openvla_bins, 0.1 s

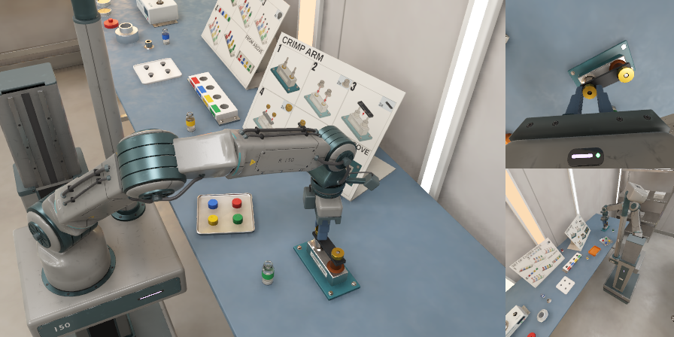R 149 131 1127, -1 75 66, 5 66 -75, 24. Base. Camera 929, 0 -76 -65

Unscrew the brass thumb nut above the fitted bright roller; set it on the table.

128 128 128 128 128 128 0 128 128 128
